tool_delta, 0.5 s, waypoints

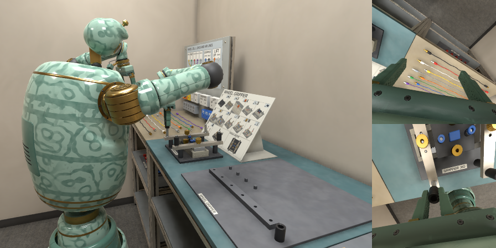R -86 254 1066, 1 100 0, 35 0 -94, 20. L -305 114 1269, 16 98 13, -65 0 76, 110. Base. Camera 388, 0 24 97, 100 0 0

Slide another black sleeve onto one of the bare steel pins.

R499500513500500500481 L500500500 B500500500
